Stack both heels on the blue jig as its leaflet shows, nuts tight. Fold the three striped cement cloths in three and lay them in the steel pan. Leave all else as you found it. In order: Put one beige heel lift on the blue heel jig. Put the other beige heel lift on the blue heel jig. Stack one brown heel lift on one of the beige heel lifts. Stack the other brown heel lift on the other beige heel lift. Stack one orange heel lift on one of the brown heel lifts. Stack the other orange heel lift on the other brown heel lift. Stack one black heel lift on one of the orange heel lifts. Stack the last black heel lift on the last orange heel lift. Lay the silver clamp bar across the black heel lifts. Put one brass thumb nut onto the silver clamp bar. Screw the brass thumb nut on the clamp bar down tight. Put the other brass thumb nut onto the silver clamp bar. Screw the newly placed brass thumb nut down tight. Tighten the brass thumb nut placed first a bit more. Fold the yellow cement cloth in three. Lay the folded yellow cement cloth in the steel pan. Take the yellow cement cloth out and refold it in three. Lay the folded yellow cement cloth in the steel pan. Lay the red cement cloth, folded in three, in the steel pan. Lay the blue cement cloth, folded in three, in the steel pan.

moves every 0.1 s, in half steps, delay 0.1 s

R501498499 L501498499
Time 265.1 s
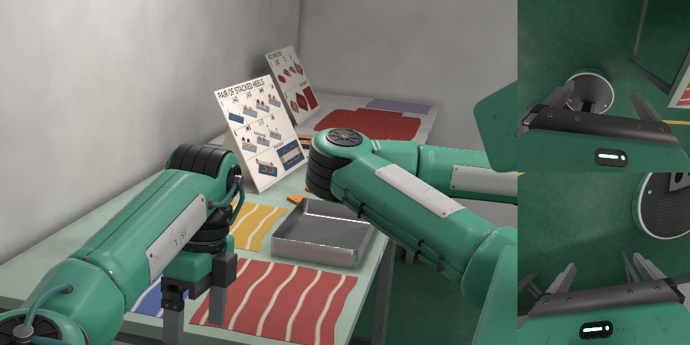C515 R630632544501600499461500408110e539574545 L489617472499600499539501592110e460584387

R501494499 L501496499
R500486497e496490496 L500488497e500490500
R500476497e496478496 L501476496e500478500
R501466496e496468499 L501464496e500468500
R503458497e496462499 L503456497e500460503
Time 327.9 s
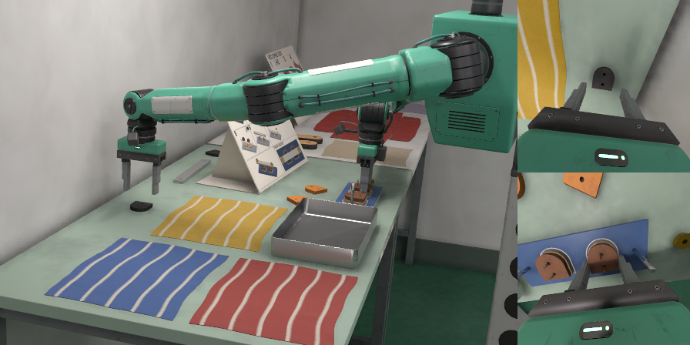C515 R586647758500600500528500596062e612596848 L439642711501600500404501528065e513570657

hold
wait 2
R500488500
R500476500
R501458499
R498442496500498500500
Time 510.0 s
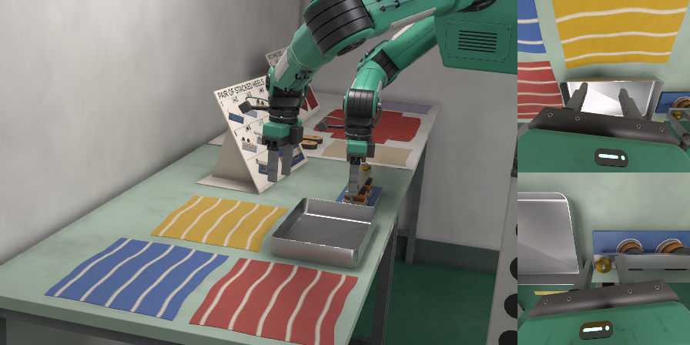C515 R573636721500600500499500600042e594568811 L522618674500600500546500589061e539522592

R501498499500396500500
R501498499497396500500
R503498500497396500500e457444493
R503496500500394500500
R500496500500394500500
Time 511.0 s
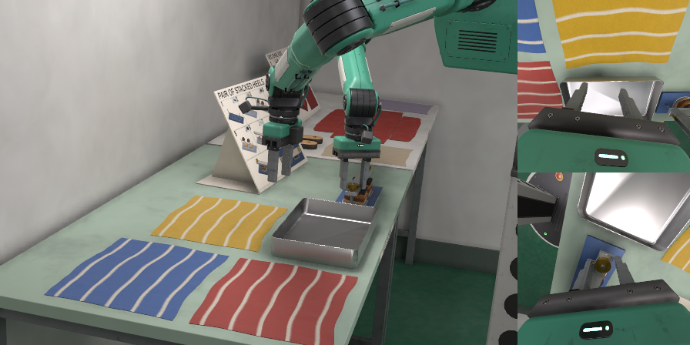C515 R573636721500600500408500461042e572540806 L522618674500600500546500589061e539522592

R503496500500394500500
R503498500500396500500
R503498500500396500500e488476486
R501498501500394500500e500502500
R504498501500398500500e501504501
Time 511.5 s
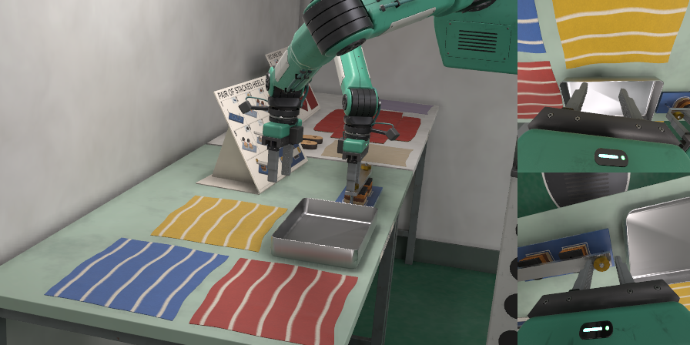C515 R572635721500600500481500402042e566529799 L522618674500600500546500589061e539522592

R503498500499418501500e499496499
R503498500499440501500e504508504
R501500501500466500500
Re504510504
hold
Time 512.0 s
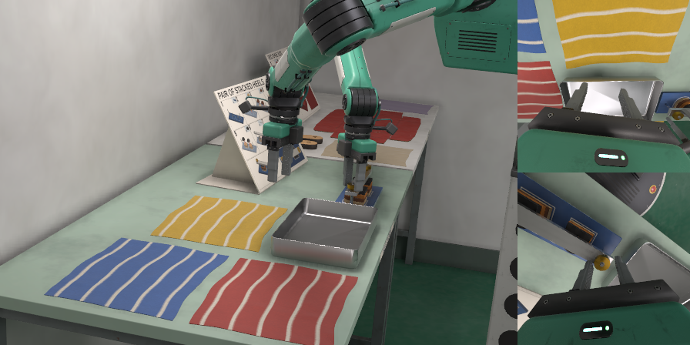C515 R573635721501600499546499411042e567530800 L522617674500600500546500589061e539522592

hold
R501498501501500501470
hold
hold
hold
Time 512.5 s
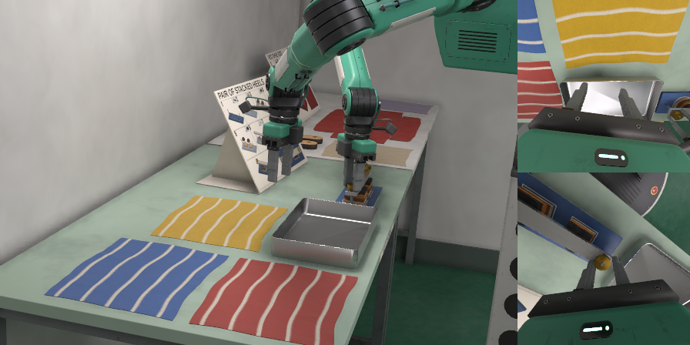C515 R572636721500600501546500411027e567530800 L522618674500600500546500589061e539522592

hold
hold
R504498498499522499500
R504498498499548499500
R506498500499574499500
R506498500499596499500
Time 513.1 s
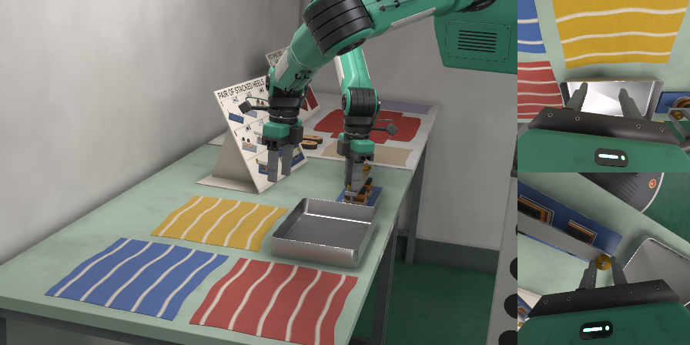C515 R572635721500600501531500405027e568532801 L522618674500600500546500589061e539522592

R507500498500606500500
R506500497500606500500
R506500497499608499500
R507500496499608499500
R507500496499608499500
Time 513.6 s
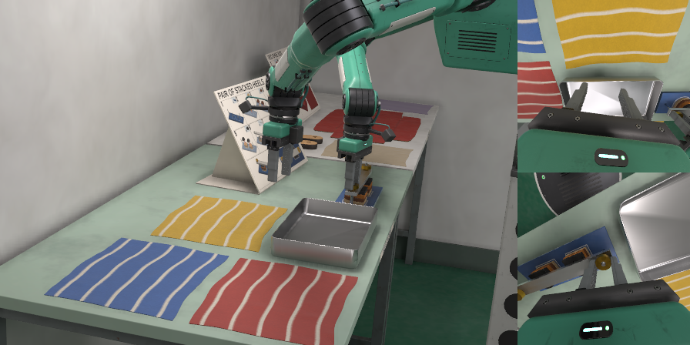C515 R572635722500600501435501424027e577547809 L522617675500600500546500589061e539522592

R505500494497606500500
R505500494499606501500
R503500494499608501500e548562507
R503502494497608500500
R501502496499608501500
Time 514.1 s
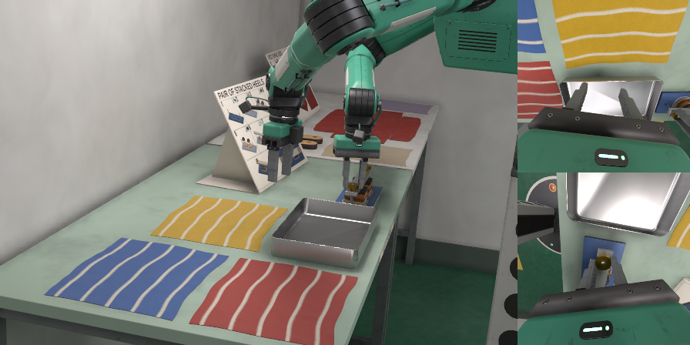C515 R573635722500600501401500512027e588562812 L522617675500600500546500589061e539522592

R501502496499608501500
R500502497499606501500
R500502497499608501500
R499504499500608500500
R497504500501606501500
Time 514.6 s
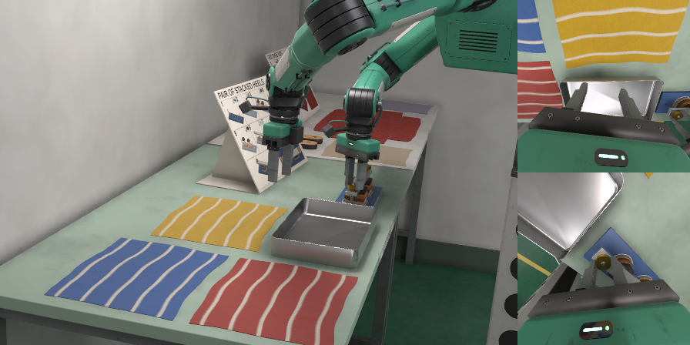C515 R573635721501600500455500589027e602575810 L522617674500600500546500589061e539522592

R499504501501608501500
R497504503501610501500
R499504504501608501500e528522488
R497504506501608501500e506506497
R499504507503608500500e497500500
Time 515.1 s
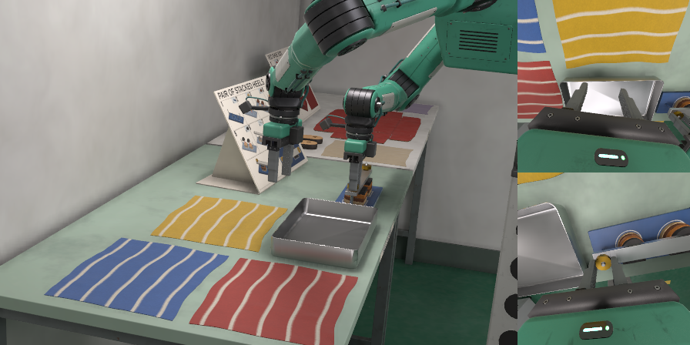C515 R573635720501600499549501587027e611583806 L522617674500600500546500589061e539522592

R499504507503606500500e496498502
R500504508503608500500e513510493
R502504510504608498500
R503506511504604498500
R505506513504586498500
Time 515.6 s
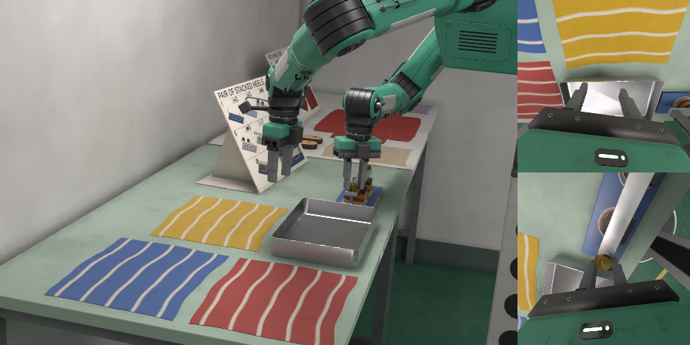C515 R572635719500600498600500509027e618588803 L522618674500600500546500589061e539523592

R507506513504564498500
R507506513504536498500
hold
hold
hold
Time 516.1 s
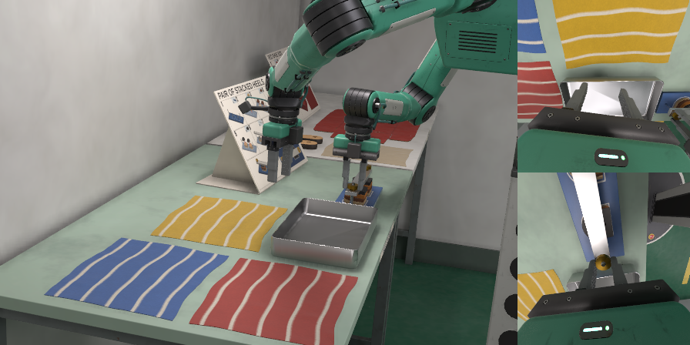C515 R572635719499600498595500470027e622592799 L522618674500600500546500589061e539523592

R509506514503502497515
R509508514
R507504507
hold
hold
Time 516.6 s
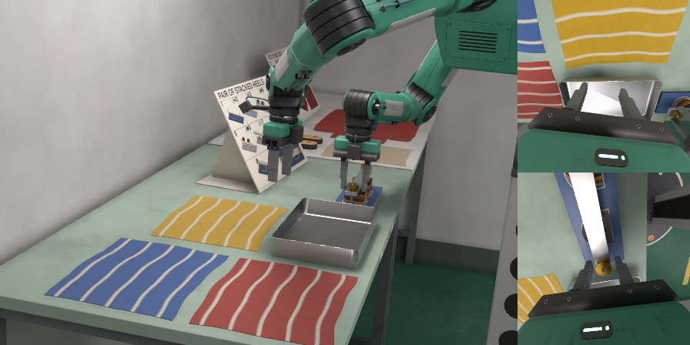C515 R573636722500600499595499469042e623592800 L522617675500600500547500589061e539523593

hold
hold
hold
hold
R501498501500478500500
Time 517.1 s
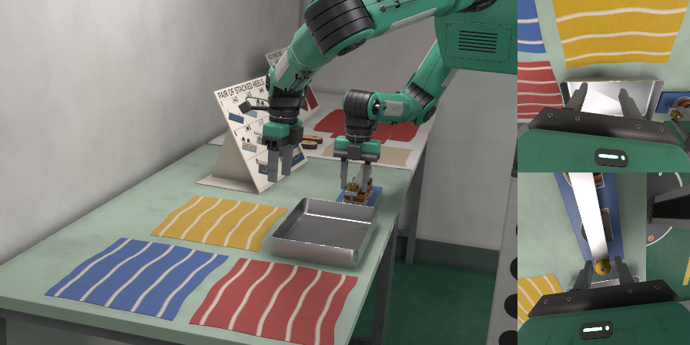C515 R573636721501600500595499469042e623592800 L522618674500600500546500589061e539523592

R501498501500452500500
R500498500500426500500
R501498501499406501500
R501496501497398500500
R503496500499396499500e437450529
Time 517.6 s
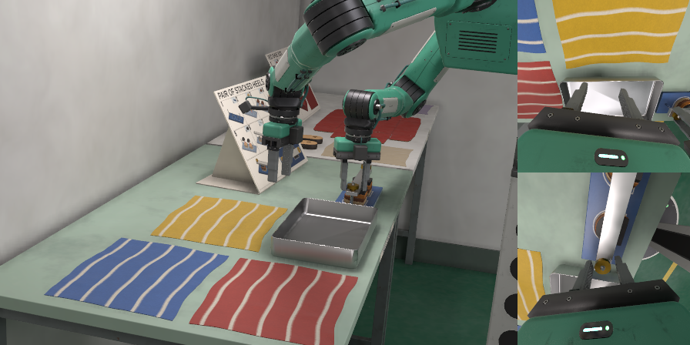C515 R572636721500600500596500530043e612584806 L522618674500600500546500589061e539523592

R504496498500394500500
R501496499499394501500
R501498499499396499500
R500498500499396499500
R500496500497396500500
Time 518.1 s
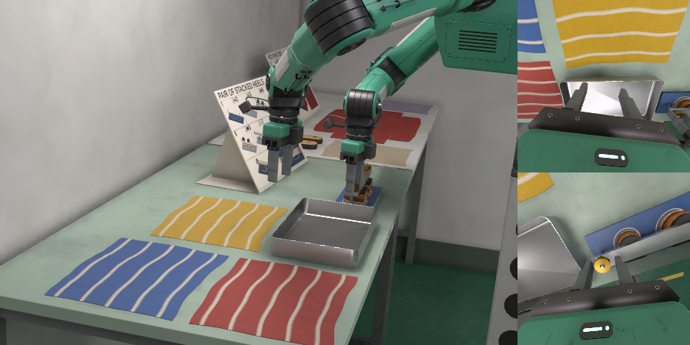C515 R573636721500600500538500593042e600573810 L522618674500600500546500589061e539522592

R501496501497396500500
R501498501500394500500e448444500
R501498499500394500500
R501496499499394501500
R501496499497396500500
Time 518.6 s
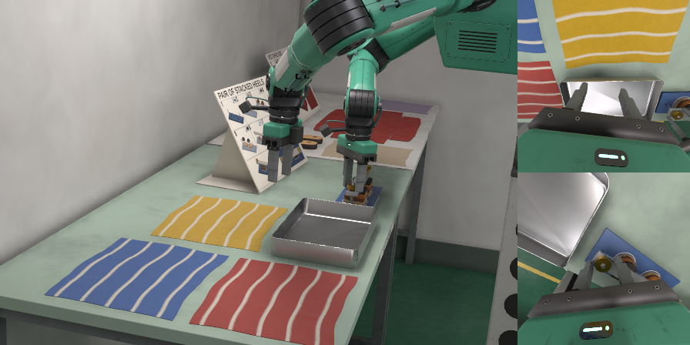C515 R573636721500600500436500577042e584557811 L522618674500600500546500589061e539523592

R503496500499394499500
R501498501500396500500
R500498500500396500500e461444480
R501498499500396500500
R501496499499394501500
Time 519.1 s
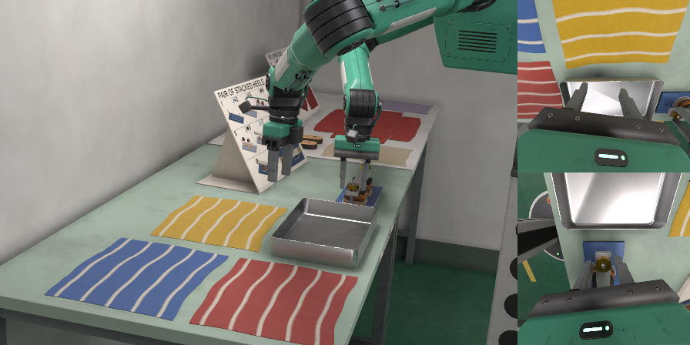C515 R573636721500600500400500499042e576546808 L522617674500600500546500589061e539522592

R503498500499394501500
R503496500500394500500
R503498500500394500500
R501498499500396500500
R501498501500396500500e485472481
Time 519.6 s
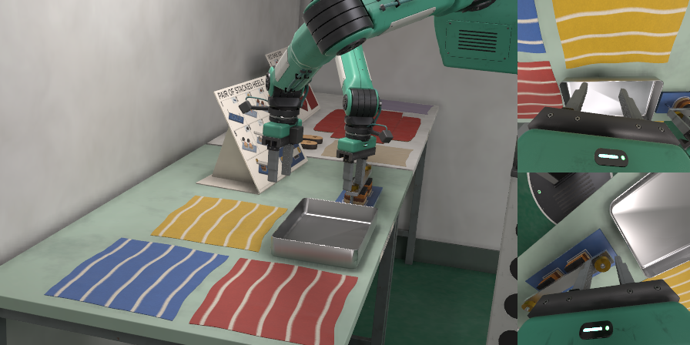C515 R573636721500600500445500416042e568533802 L522618674500600500546500589061e539522592

R503498503500394500500e499498499
R504498501500398500500e500500500
R503498500500418500500e498498496
R501498501500440500500e504510504
R503500500500466500500
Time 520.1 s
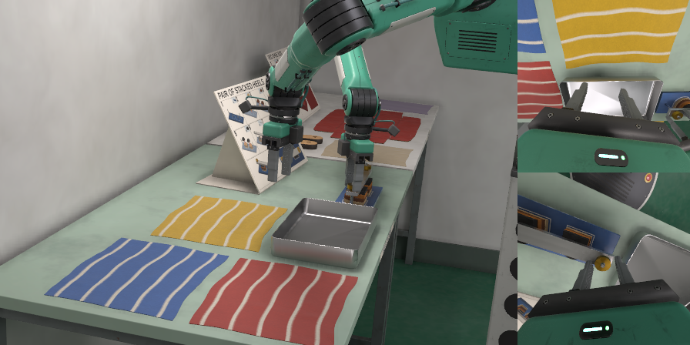C515 R573636721500600500532500405042e566529799 L522617675500600500546500589061e539522592

hold
hold
R501498501500502500470
hold
hold
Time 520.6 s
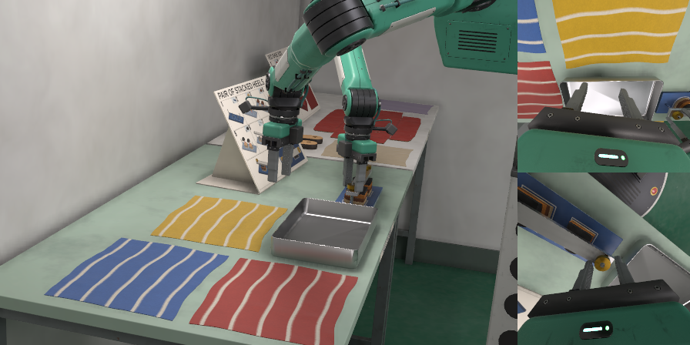C515 R573636721501600500546500411042e567530800 L522618674500600500546500589061e539522592

R504498498
hold
hold
R504498498499522501500
R504498498500546500500
R504498498500574500500
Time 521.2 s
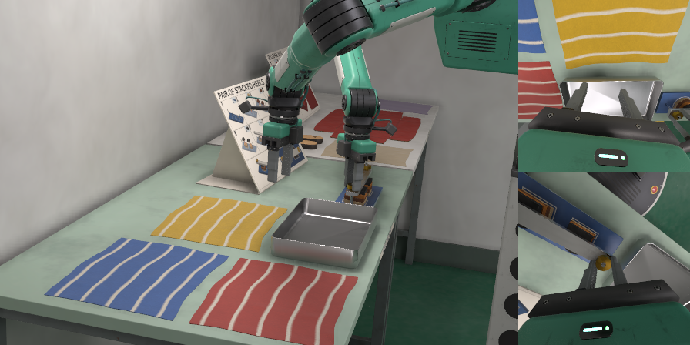C515 R572636721500600500536500407027e568532801 L522618674500600500546500589061e539522592

R506498500500594500500
R506498500500606500500
R506500500500608500500
R506500500499608499500e537558524
R504500498499608499500
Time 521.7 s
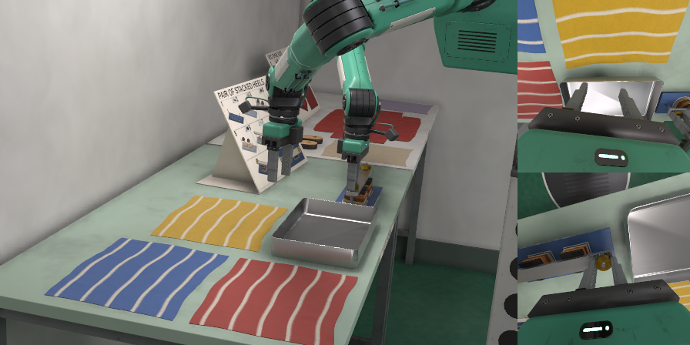C515 R572636722500600500451500413027e576545808 L522617674500600500546500589061e539522592

R504500498499608499500
R504500498500606500500
R504500498500606500500
R504500498500608500500
R504502498500608500500
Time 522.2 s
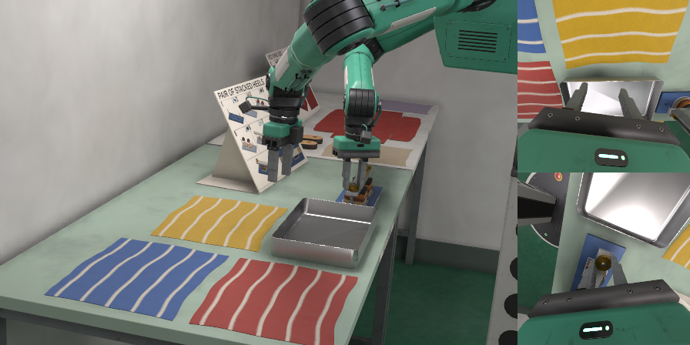C515 R573635721500600500400500492027e586559811 L522618674500600500546500589061e539522592

R503502500500608500500
R503502500500606500500
R503502500500606500500e554558496
R501502501500608500500
R501504501500608500500
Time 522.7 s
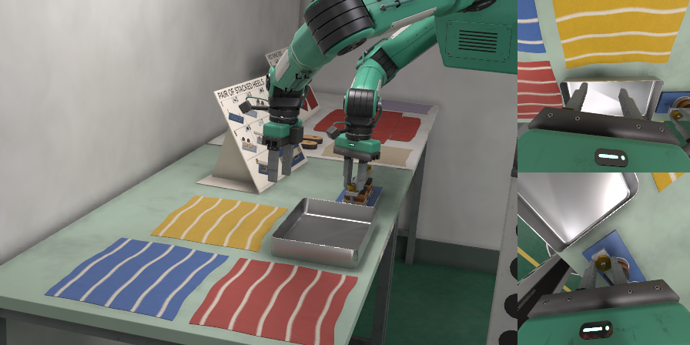C515 R573635721500600500431500572027e596570811 L522618674500600500546500589061e539523592

R502504504501608501500
R502504504501608501500
R502504504503608500500
R502504507503606500500e528522488
R502504507503608500500e508504497
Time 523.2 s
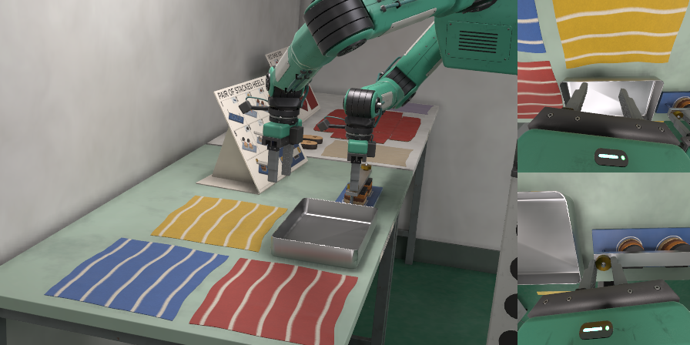C515 R573635720500600499531501595027e611584806 L522618674500600500546500589061e539523592

R502504507503606500500e499498501
R503504508503586500500e499498501
R503504508503562500500e493494504
R505504510501534499500e492494506
R505504510501514499500
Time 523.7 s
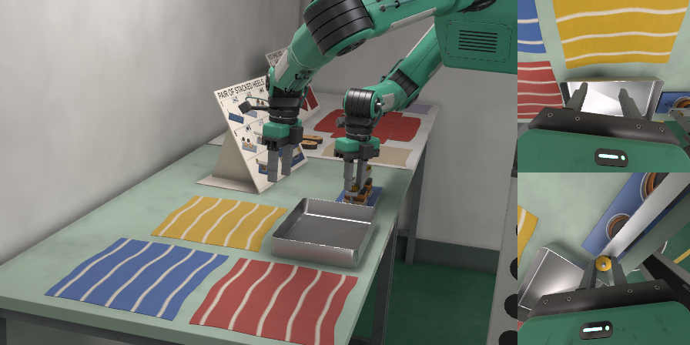C515 R573635720500600499587501549027e610583807 L522618674500600500546500589061e539523593

hold
hold
R505504510503502500515
hold
hold
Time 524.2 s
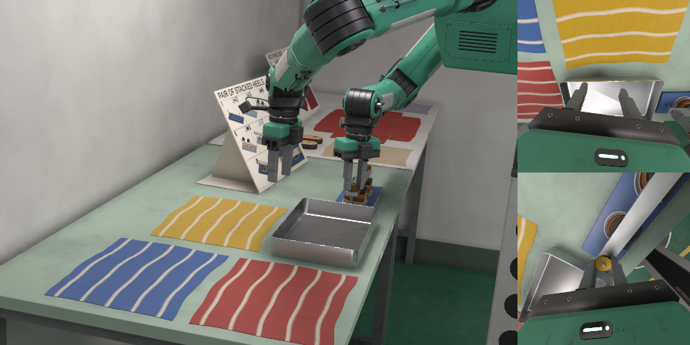C515 R573635720500600499589501546030e610583807 L522618674500600500546500589061e539523592

hold
R503498500
hold
hold
hold
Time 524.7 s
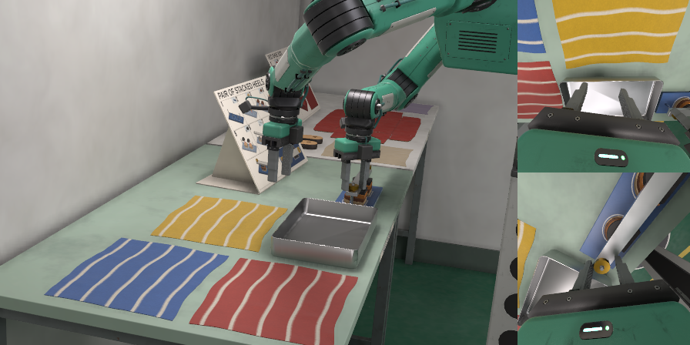C515 R573636721500600500589500546042e611583807 L522618674500600500546500589061e539523592

hold
R501498501500478500500
R501498501500452500500
R500498500500426500500
R500498500499406499500
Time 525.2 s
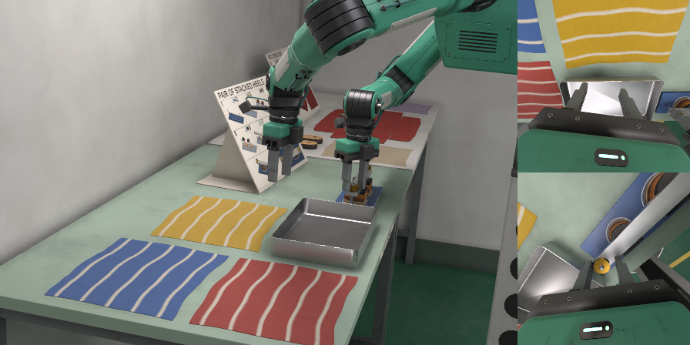C515 R573636721500600500576500565042e608581808 L522617674500600500546500589061e539523592

R500498500499396499500
R503498500499396501500
R503496500499394501500e447446510
R503496500499394499500
R500496500499396499500
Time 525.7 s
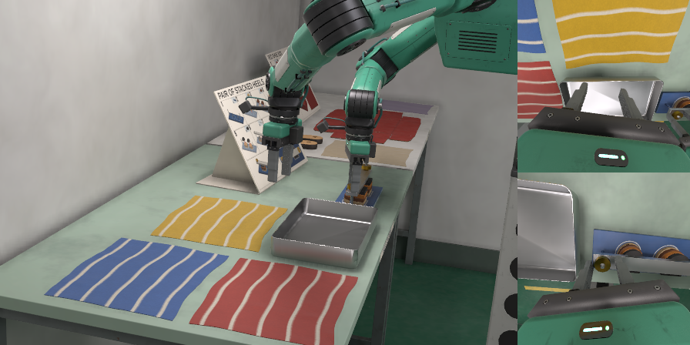C515 R573636721500600500480500598042e592566812 L522617674500600500546500589061e539523592

R501498499497396500500
R501498499499394501500
R503498500500394500500e454444490
R501496499500394500500
R500496500499394499500
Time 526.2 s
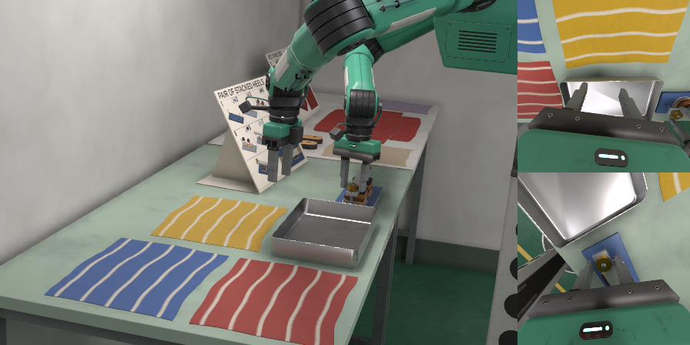C515 R573636721500600500407500538042e580552810 L522617674500600500546500589061e539522592

R503498500499396499500
R503498500499396501500
R501496499499396501500e465446475
R501496499500394500500
R501498499500394500500
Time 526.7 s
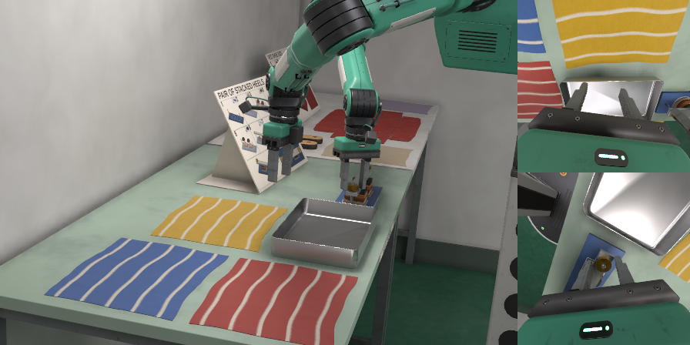C515 R573636721500600500417500444042e571538804 L522617674500600500546500589061e539522592

R501498501500394500500
R501498501500394500500
R503498500500394500500e487474485
R504498501500394500500e494488492
R504498501500400500500e500500500
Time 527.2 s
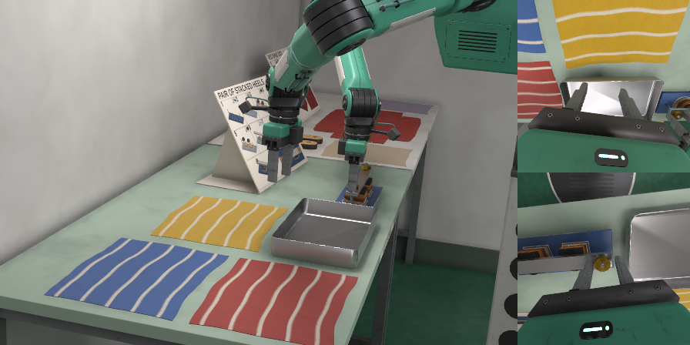C515 R573636721500600500501500400042e566529799 L522618674500600500546500589061e539523592

R501498501500416500500
R501498501500438500500e499498499
R503498500500468500500
R504500501500490500500
hold
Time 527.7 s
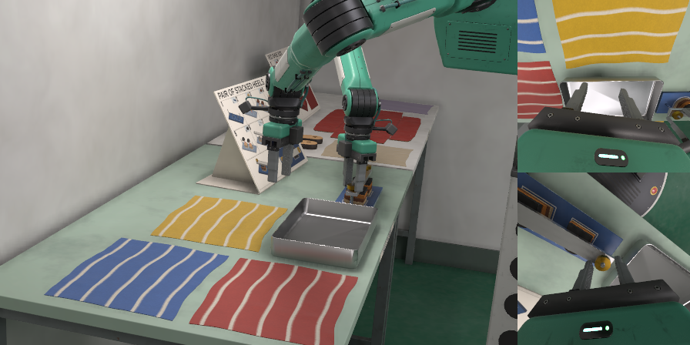C515 R573636721501600500546500411042e566529799 L522618674500600500546500589061e539523592

R501498501
R501498501500502500470
hold
hold
hold
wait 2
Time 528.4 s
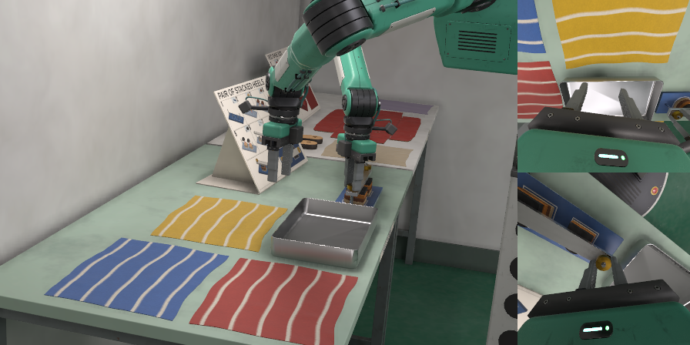C515 R573636721501600500546500411027e566529799 L522618674500600500546500589061e539523592

R504498498499518501500
R504498498499542501500
R504500498500568500500
R506500500499588499500
R506500500499596499500
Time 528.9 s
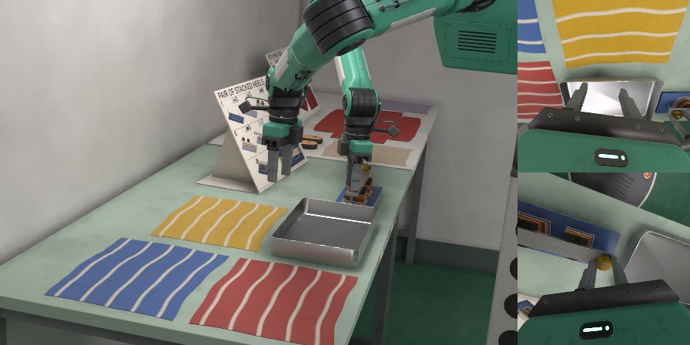C515 R573636722500600501504501400030e569534803 L522618674500600500546500589061e539523592

R504500498499598499500
R503500500500598500500
R503500500500596500500
R501500501500596500500
R501500501500594500500
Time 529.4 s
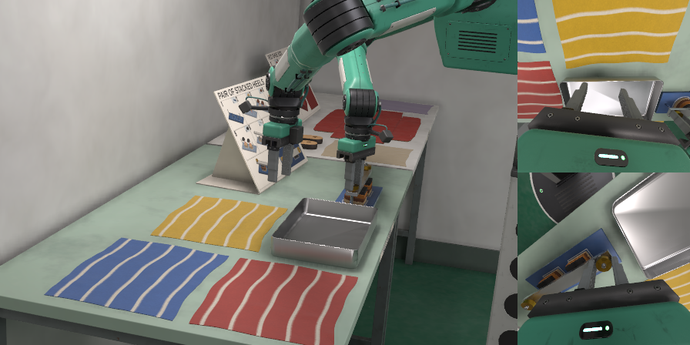C515 R573636721501600500426501433030e576546808 L522618674500600500546500589061e539523592

R501500501501576501500
R501500501501556501500
R503500503499530501500
hold
R503500500500502500500
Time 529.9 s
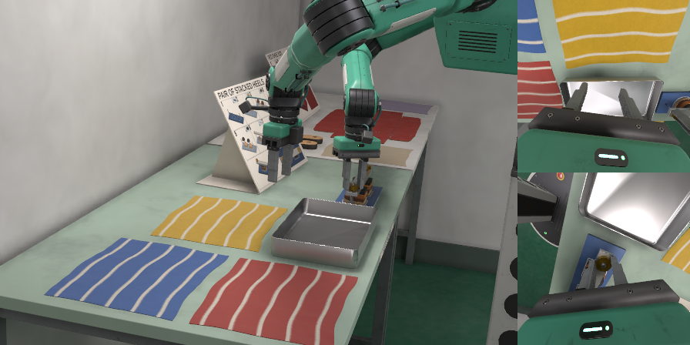C515 R573636721500600499405500469028e580552810 L522618674500600500546500589061e539523592

hold
R503500500500502500500
R501500501500508500500
R503500503500514500500
R503500503500524500500
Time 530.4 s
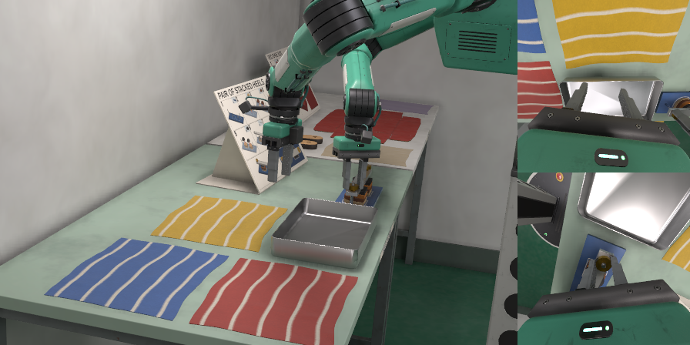C515 R573636721500600500404500473028e581553811 L522618674500600500546500589061e539523592

R504500501500532500500
R504500501500534500500
R503500503500532500500
R503500503500526500500
R503500500500520500500
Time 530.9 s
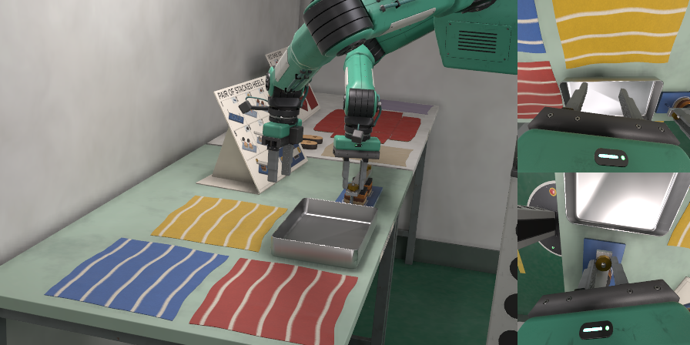C515 R573636721500600499400500497029e583556811 L522618674500600500546500589061e539523592

R503500500
R503500500500504500500
hold
hold
R503500500500502500514
hold
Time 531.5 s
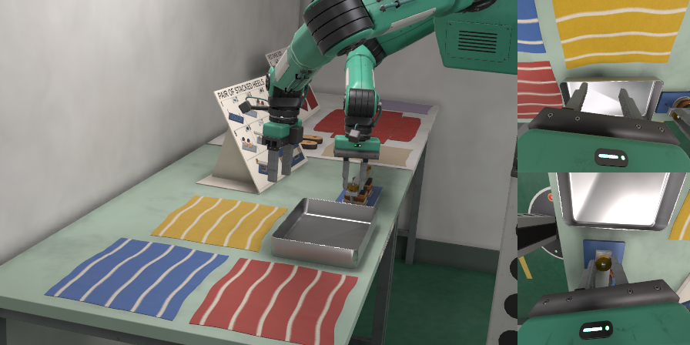C515 R573636721500600500400500504030e584557812 L522618674500600500546500589061e539523592

hold
hold
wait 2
R501492501
R503484503
R506470511500498500500
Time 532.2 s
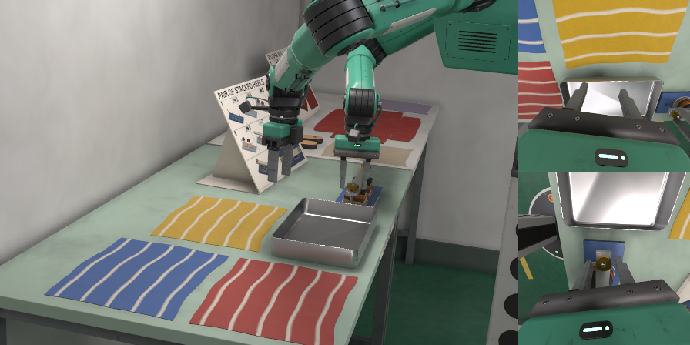C515 R573634721500600500400500505043e584556812 L522618674500600500546500589061e539523592

R509462522500494500500
R515464545500490500500
R522472567500484500500
R528484587501478501500
R531494598501476501500
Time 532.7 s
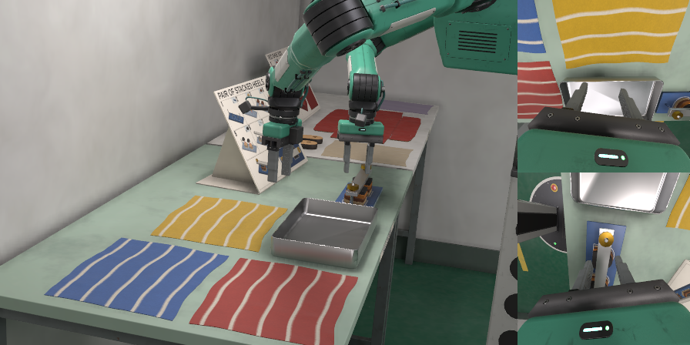C515 R577627735500600500400500493043e587549825 L522618674500600500546500589061e539523592

R533500602500474500500
R531500601500474500500
R530500602500474500500
R530500600500476500500
R526506588501478501500
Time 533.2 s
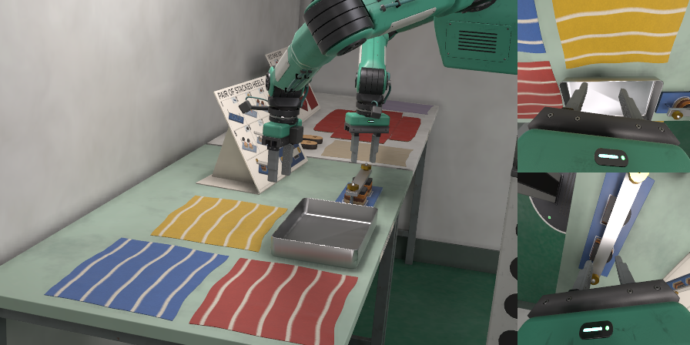C515 R584627760500600500404500471043e598540844 L522618674500600500546500589061e539523592

R523514572503482500500
R517522546501490499500
R511528527500496500500
R506530511
R503526506
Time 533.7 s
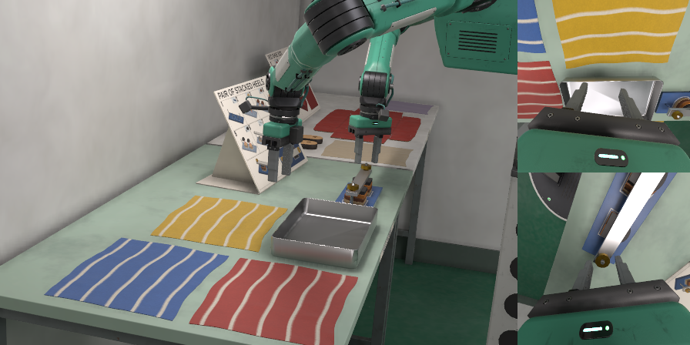C515 R588633773500600500408500461043e610536854 L522617674500600500546500589061e539523592

R501516501
R501510501
hold
hold
hold
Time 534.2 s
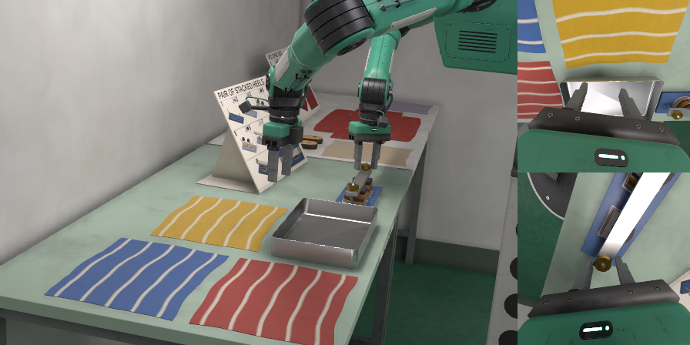C515 R588636774500600500408500461043e610538854 L522617674500600500546500589061e539523592

hold
R503500500500500500493
R503500500500500500469
hold
R503500500
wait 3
R503500500500506500500
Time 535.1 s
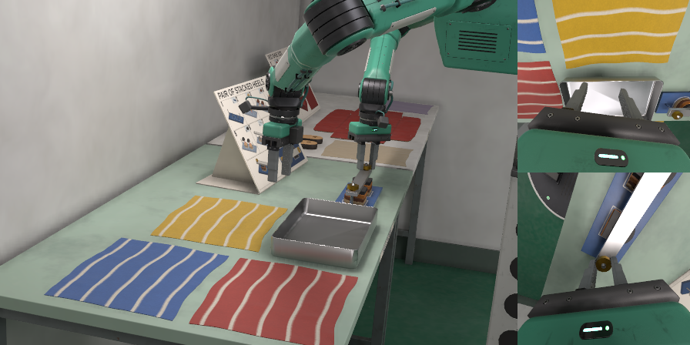C515 R588636774500600500408500461027e610538854 L522618674500600500546500589061e539523592

R503500500500512500500
R503500500500522500500
R503500500500528500500e507506501
R503500500500530500500
R503500500500530500500
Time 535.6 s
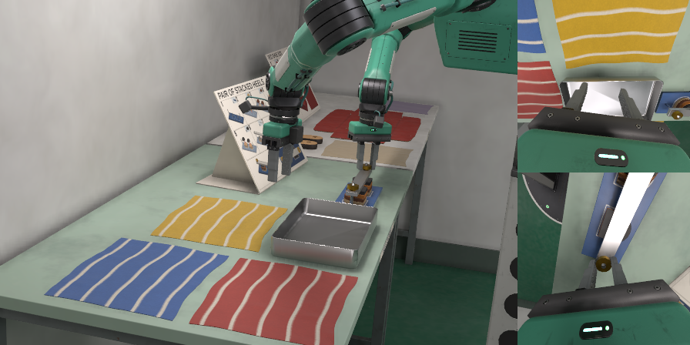C515 R588636774500600500402500479027e612539854 L522617674500600500546500589061e539522592

R503500500500532500500
R503500500500530500500
R503500500500524500500
R501500501499518501500
R501500501499512501500
